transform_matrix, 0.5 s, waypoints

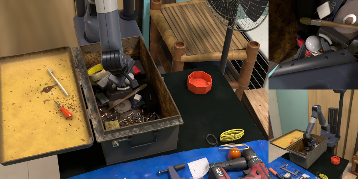R 364 41 75, -46 32 -83, 52 -66 -54, 53. Camera 1431 -206 1063, -70 18 -69, 25 97 0
matrix: 0.722 0.516 -0.460 0.364 0.677 -0.663 0.319 0.041 -0.141 -0.542 -0.828 0.075; gripper: 0.053

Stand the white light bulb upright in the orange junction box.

matrix: 0.732 0.555 -0.396 0.368 0.675 -0.670 0.309 0.042 -0.094 -0.494 -0.864 0.084; gripper: 0.045
